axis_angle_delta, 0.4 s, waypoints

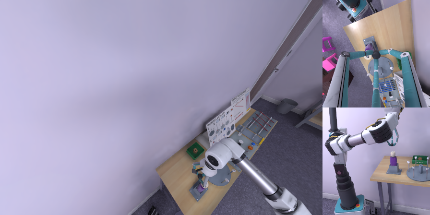R 479 -47 232, 0 1 -100, 94 35 0, 21, tips 0 -17 198, 14 9 198, -15 9 199. Base. Camera 194 40 969, 61 40 -68, 55 -84 0

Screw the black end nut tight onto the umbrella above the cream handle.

position: -0.2 -4.4 2.0; rotation: -0.10 -0.03 0.99 4.8; gripper: 0.6; thumb: 0.0 1.7 -0.6; index: -2.2 -1.2 -1.0; middle: 2.2 -1.3 -1.0
base: 0.0 0.0 0.0
